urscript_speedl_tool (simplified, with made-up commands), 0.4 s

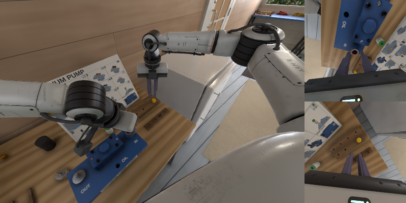R 0 393 436, 0 100 0, 100 0 2, 17. L -95 388 226, 9 94 33, -96 0 27, 36. Base. Camera 1311, 0 72 70, 100 0 0

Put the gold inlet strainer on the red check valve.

right: speedl(in_tool([0.000, 0.000, 0.000, 0.00, 0.00, 0.00]), a=5)
right: rq_move(221)
left: speedl(in_tool([0.019, 0.108, -0.067, 0.00, 0.13, 0.00]), a=5)
left: rq_move(183)
set_base([0.000, 0.000, 0.000])
